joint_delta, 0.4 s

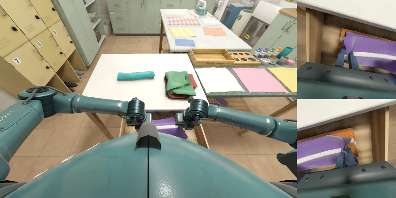R joints 43 50 -76 120 -133 80 -112, 354 -177 790, 14 4 -99, 1 -100 -4, 8. L joints 64 25 -99 111 -129 79 -87, 351 37 795, 15 -4 -99, 0 -100 4, 14. Torso joints 414. Base. Head 0 52. Camera 105 0 1335, 62 0 -78, 0 -100 0

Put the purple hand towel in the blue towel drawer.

R519471508428569507450497 L500496517433573474429494 B500500500
